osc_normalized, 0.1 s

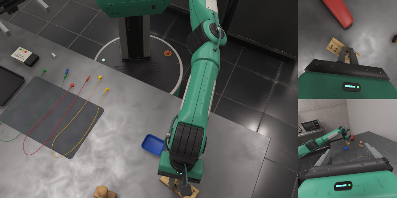R 449 -316 307, 78 61 -14, 62 -79 0, 110. L 868 33 32, 28 -10 -95, -34 -94 0, 14. Camera 1027 -69 839, -49 7 -87, 13 99 1

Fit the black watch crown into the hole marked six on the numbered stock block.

[0.000, 0.000, 0.000, 0.000, 0.000, 0.000, -1.00, 0.001, 0.000, 0.002, 0.000, 0.000, 0.000, 0.87]
